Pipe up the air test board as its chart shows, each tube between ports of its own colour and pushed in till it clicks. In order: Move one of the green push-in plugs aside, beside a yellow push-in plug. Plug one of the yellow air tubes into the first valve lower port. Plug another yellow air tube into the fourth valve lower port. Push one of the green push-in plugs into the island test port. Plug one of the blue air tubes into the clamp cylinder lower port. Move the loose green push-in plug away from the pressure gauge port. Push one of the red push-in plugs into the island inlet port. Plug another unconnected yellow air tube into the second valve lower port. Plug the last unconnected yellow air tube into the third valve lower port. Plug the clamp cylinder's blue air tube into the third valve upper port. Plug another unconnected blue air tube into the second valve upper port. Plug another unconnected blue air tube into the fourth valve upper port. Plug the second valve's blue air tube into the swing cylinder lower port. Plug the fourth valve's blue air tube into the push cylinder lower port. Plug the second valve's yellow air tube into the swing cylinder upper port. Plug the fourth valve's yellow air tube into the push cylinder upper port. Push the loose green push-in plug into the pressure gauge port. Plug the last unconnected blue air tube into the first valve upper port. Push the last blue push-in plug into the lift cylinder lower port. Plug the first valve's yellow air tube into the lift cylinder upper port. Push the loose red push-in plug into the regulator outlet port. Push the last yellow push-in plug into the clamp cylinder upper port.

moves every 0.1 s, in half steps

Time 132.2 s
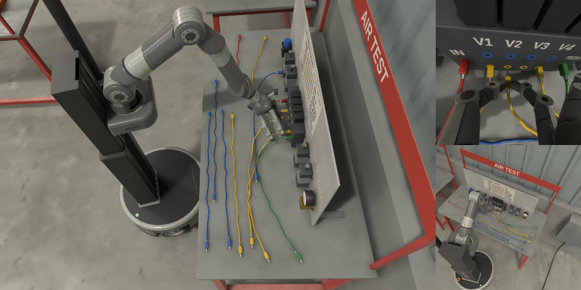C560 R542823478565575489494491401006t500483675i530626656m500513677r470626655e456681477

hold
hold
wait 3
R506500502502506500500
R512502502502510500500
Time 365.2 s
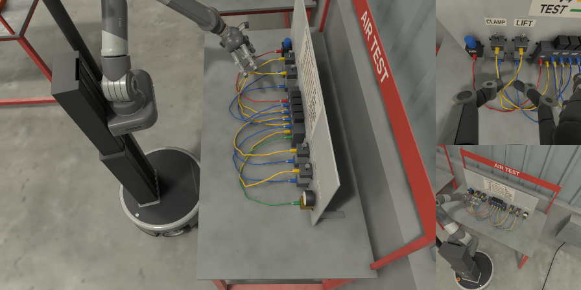C560 R511778538566575499498501400020t500477675i530625656m500521678r470625656e387666530

R456492479498498502500
R470494486
R484496492500500500500
hold
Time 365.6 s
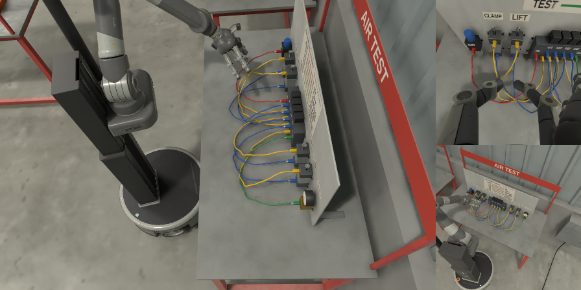C560 R503776535566575500500500400020t500477675i530625656m500521678r470625656e381663526

hold
hold
hold
hold
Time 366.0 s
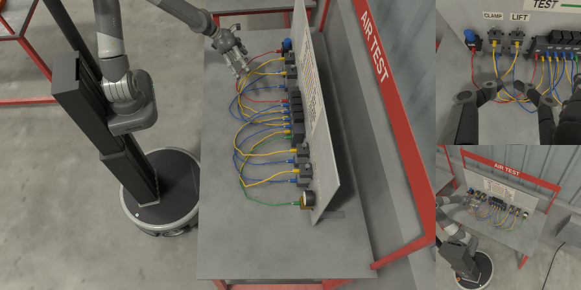C560 R503776535566575500500500400020t500477675i530625656m500521678r470625656e381663526

hold
hold
hold
hold
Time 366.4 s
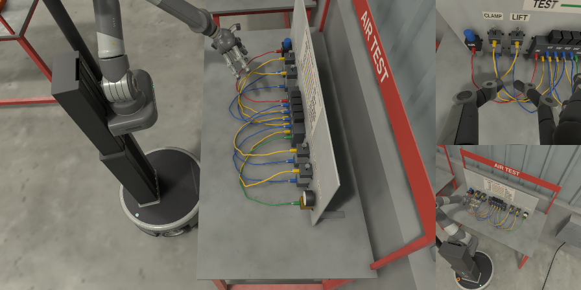C560 R503776535566575500500500400020t500477675i530625656m500521678r470625656e381663526

hold
hold
hold
hold
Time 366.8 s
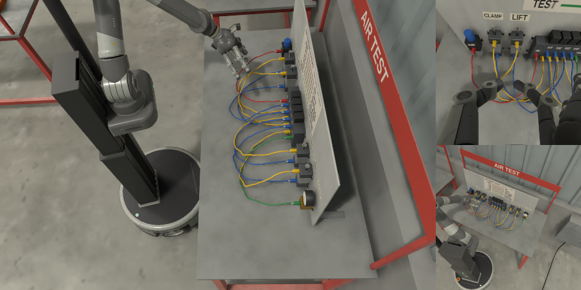C560 R503776535566575500500500400020t500477675i530625656m500521678r470625656e381663526

done
